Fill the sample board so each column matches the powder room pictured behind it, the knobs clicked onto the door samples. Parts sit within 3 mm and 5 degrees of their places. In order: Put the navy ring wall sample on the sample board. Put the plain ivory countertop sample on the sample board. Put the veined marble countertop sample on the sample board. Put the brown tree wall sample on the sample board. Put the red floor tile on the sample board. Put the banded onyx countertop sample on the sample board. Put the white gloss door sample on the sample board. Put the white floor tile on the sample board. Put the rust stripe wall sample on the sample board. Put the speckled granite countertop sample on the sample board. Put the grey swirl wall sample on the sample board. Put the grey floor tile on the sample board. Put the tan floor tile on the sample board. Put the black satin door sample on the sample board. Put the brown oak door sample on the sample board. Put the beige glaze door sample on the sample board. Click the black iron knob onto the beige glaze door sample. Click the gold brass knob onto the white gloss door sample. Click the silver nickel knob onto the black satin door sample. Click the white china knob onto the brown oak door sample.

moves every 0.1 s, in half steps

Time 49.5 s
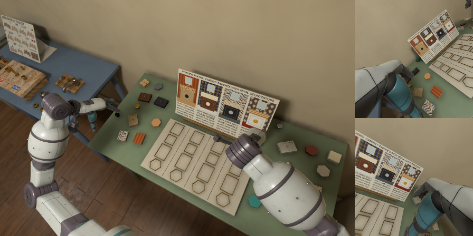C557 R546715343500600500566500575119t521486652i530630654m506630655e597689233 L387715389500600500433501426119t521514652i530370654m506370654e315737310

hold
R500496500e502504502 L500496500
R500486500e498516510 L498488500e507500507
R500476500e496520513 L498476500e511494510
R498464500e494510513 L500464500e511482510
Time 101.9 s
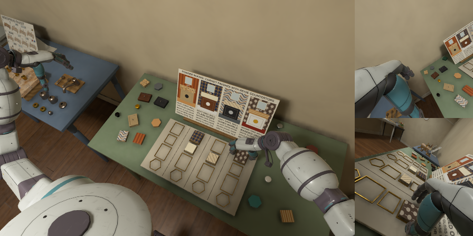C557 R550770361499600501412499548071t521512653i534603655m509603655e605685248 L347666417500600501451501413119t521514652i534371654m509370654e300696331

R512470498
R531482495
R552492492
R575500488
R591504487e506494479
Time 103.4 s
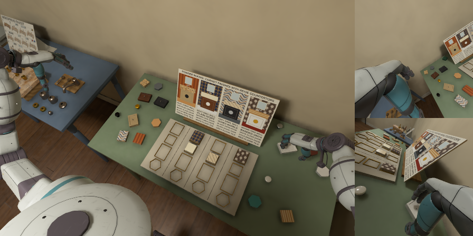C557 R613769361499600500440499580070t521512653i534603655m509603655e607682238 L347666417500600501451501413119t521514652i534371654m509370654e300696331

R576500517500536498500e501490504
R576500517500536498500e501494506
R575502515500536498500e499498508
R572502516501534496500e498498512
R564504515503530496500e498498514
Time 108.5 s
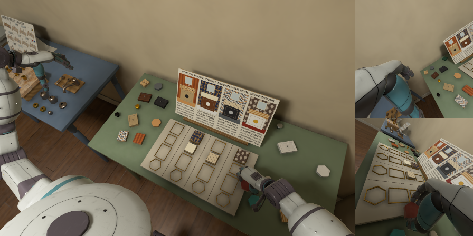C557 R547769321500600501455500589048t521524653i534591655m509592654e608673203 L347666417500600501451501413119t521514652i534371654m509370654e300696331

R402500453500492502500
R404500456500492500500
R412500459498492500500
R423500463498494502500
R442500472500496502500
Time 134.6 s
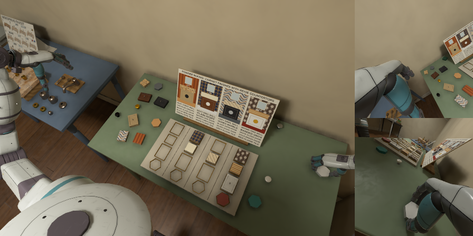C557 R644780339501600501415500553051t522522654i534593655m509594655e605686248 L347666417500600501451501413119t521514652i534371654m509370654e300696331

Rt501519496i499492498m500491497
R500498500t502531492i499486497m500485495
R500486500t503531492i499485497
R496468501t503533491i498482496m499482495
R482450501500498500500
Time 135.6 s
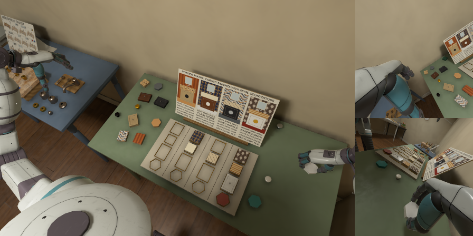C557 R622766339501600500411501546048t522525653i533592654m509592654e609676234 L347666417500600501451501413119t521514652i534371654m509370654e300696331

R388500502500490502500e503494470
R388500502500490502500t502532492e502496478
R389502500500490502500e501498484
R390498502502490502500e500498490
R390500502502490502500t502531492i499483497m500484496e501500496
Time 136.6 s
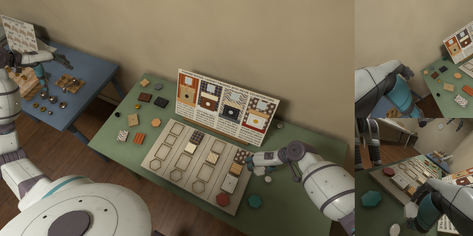C557 R563766339501600500404501530048t522524653i534592655m509592655e610675231 L347666417500600501451501413119t521514652i534371654m509370654e300696331

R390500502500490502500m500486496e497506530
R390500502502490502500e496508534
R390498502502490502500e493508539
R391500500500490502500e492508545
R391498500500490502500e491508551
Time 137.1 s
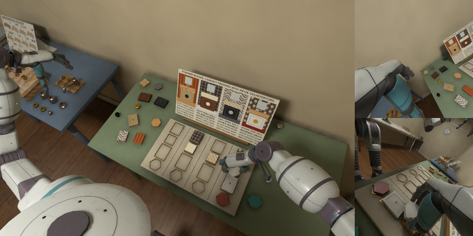C557 R534766339501600500402501521048t522524653i534592655m509592655e608676241 L347666417500600501451501413119t521514652i534371654m509370654e300696331

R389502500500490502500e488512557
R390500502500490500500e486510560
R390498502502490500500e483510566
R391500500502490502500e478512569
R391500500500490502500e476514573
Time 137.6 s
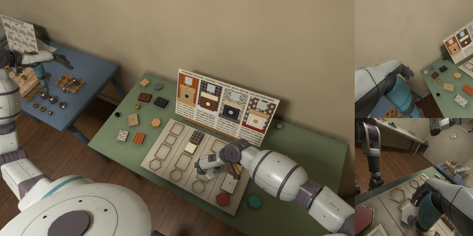C557 R504766338501600500401500511020t523542649i533581653m509582652e604679258 L347666417500600501451500413119t521514652i534371654m509370654e300696331

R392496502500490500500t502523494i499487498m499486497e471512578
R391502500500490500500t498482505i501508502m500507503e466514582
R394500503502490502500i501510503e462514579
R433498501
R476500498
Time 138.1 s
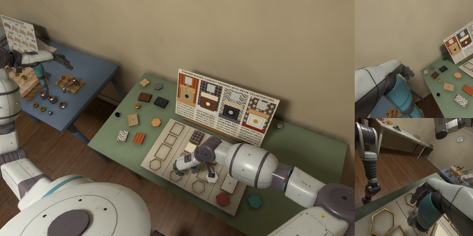C557 R480766338500600500400500504036t521530653i534586655m509587654e595682278 L346666418500600500451500413119t521514652i534371654m509370654e300696331

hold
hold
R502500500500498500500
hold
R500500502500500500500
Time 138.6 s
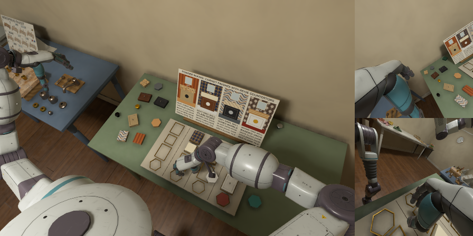C557 R480766338500600501400500503038t521529653i534587655m509587654e595682278 L347666417500600501451501413119t521514652i534371654m509370654e300696331

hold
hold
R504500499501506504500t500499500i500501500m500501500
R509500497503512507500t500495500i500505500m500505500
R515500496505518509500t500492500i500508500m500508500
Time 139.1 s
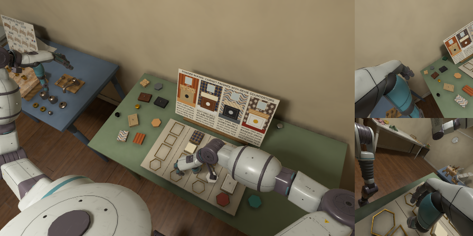C557 R481766338497600502401497509043t521526653i534590655m509590654e597683274 L347666417500600501451501413119t521514652i534371654m509370654e300697331

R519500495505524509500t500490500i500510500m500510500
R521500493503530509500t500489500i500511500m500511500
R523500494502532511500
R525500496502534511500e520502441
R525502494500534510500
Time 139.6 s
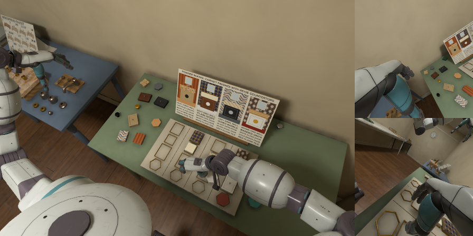C557 R487766337489599506408488537068t521514653i534602655m509602654e602685259 L347666417500600501451501413119t521514652i534371654m509370654e300697331

R525500496500534510500
R523500494500536510500
R525500494499536508500
R523500494497534504500
R523500496496534501500
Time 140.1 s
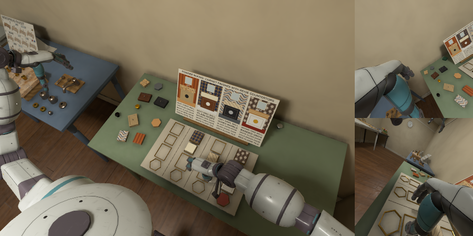C557 R494765336485598508426483565068t521514653i534602655m509602654e605688244 L347666417500600501451501413119t521514652i534371654m509370654e300697331

R521502495496534501500
R523502496496536501500
R523500496495536503500
R525500494495534503500
R523500496496534501500
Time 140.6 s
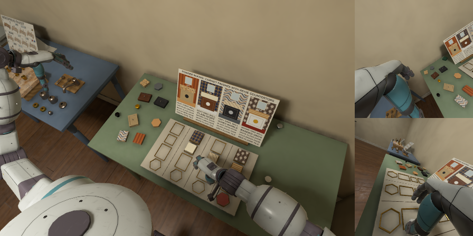C557 R500765335484598507451486586068t521514653i534602655m509602654e605696232 L347666417500600501451501413119t521514652i534371654m509370654e300697331

R523500496496536501500
R523502496496536501500e494518473
R523502496496534501500
R523500496496534501500
R523500494496534501500
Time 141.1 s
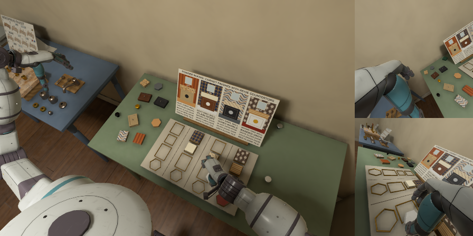C557 R507765334484598508482489598068t521514653i534602655m509602654e603701224 L347666417500600501451501413119t521514652i534371654m509370654e300697331

R521500493496534501500
R519500495496532501500
R517502497496526501500
R512500498496520499500
R508500499498514500500
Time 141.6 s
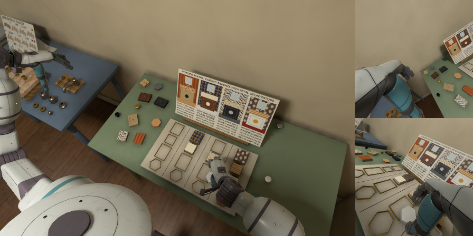C557 R511765333484598508506493600068t521514653i534602655m509602654e602705221 L347666417500600501451501413119t521514652i534371654m509370654e300697331

R504500501498508500500
R502502498
hold
hold
R498508500502498500500
R496518501
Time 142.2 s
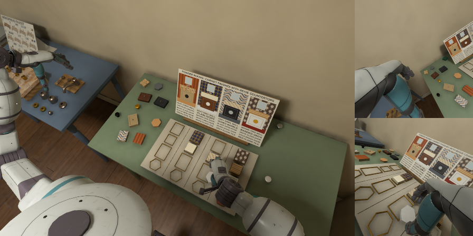C557 R511766333484598508508493599068t521514653i534602655m509602654e601706221 L347666417500600501451501413119t521514652i534371654m509370654e300696331

R496526501
R495528503e495510503
R495526503e495508503
R496522501502500500500e496508501
R496518499e496510499
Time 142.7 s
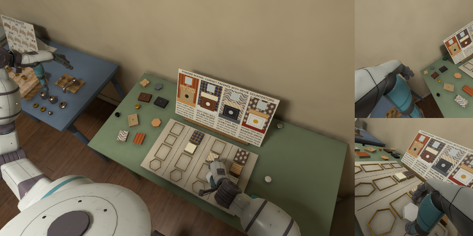C557 R510773334484598509508493599068t521514653i534602655m509602654e600708222 L347666417500600501451501413119t521514652i534371654m509370654e300696331

R498512500
R500504502
hold
hold
R500502500t500503500i500498500m500499500
Rt500507500i500495500m500495500
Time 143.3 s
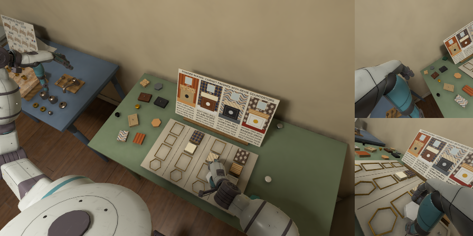C557 R510775334484598509508492599066t521516653i534601655m509602654e599709221 L347666417500600501451501413119t521514652i534371654m509370654e300696331

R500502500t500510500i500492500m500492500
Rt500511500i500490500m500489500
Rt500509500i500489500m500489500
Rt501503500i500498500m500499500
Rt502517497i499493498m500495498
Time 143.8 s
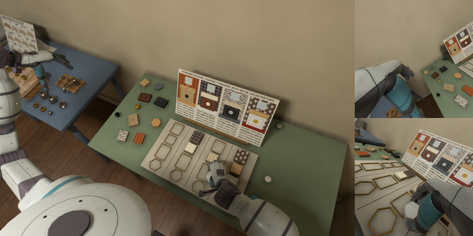C557 R510775334484598509508492599050t521523653i534593655m509593654e599710221 L347666417500600501451501413119t521514652i534371654m509370654e300696331

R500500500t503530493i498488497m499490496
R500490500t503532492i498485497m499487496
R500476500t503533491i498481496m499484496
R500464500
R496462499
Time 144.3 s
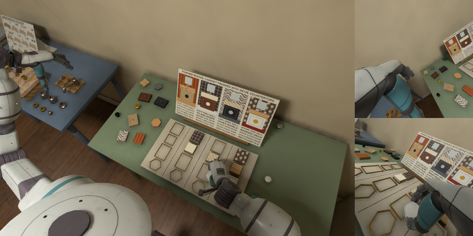C557 R510769334484598509508492599048t521525653i533593654m509593654e600708222 L347666417500600501451501413119t521514652i534371654m509370654e300696331

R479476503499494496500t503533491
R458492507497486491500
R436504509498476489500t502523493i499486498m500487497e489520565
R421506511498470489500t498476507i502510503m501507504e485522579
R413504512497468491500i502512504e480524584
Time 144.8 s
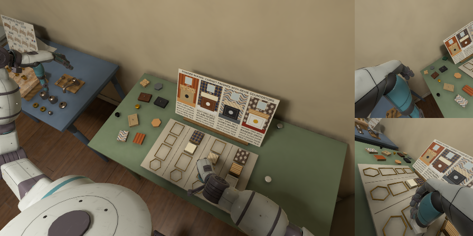C557 R495768335491599505489494599016t523544650i533580653m509581653e598711235 L347666417500600501451500413119t521514652i534371654m509370654e300696331

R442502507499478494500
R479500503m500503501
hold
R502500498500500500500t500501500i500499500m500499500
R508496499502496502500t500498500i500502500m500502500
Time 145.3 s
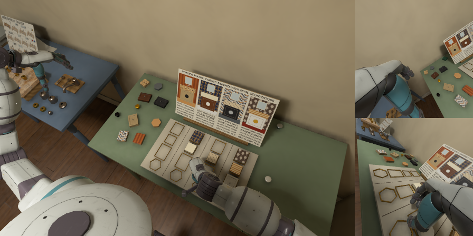C557 R490768336493600505481494598036t522530653i533586655m509586654e596714242 L347666417500600501451501413119t521514652i534371654m509370654e300696331

R517492497503492505500t500495500i500506500m500506500
R529490495505486505500t500491500i500510500m500510500
R538490492505480505500t500489501i500511500m500511500
R548490490507474505500t500490501i500509500m500509500
R557492489507472505500t500493500
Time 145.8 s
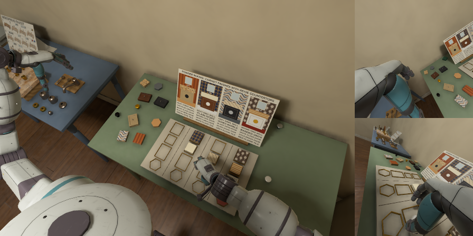C557 R500766334488599509465488593063t521517654i534599655m509600655e602704231 L347666417500600501451501413119t521514652i534371654m509370654e300697331

R557496489507474505500
R548498490507476505500m500501500e521438461
R538500492505480507500
R529500497505486507500
R518502499503492505500
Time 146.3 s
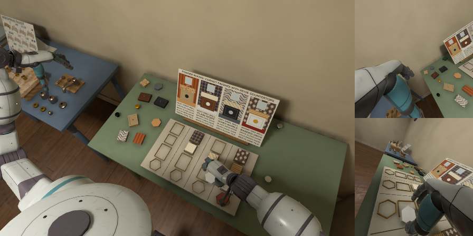C557 R510765332482598512449480584066t521515653i534600655m509601655e607689221 L347666417500600501451501413119t521514652i534371654m509370654e300697331

hold
hold
R497508504496502499500
R493518505494504499500
R493524505
